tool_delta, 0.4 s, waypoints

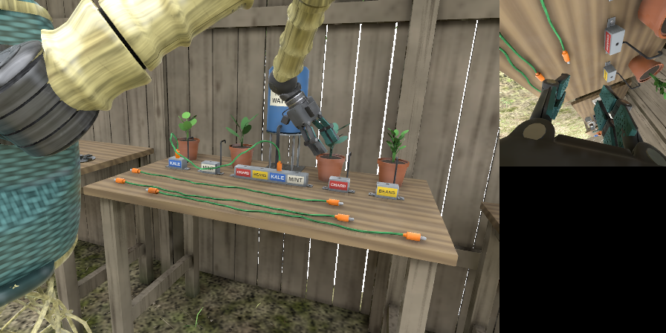R 236 183 1007, 59 80 -7, 67 -44 60, 55. Camera 377, 1 25 97, 100 -3 0

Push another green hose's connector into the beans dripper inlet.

R505478573500467458500
